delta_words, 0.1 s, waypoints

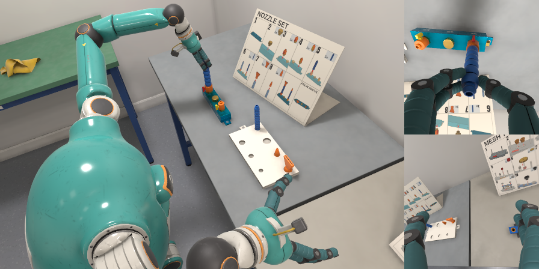R 112 556 299, 69 50 53, 34 42 -84, 126, tips 0 -75 146, 12 74 147, -12 74 147. L -93 714 1059, 31 94 10, -38 3 93, 16, tips 0 17 144, 12 -16 146, -12 -17 146. Base. Camera 885, -10 72 69, 99 14 0

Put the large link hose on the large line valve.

R right 0 tipaway 0 L right 1 down 9 tipaway 0 close 14t500471484i500524489m500524489 B500500500
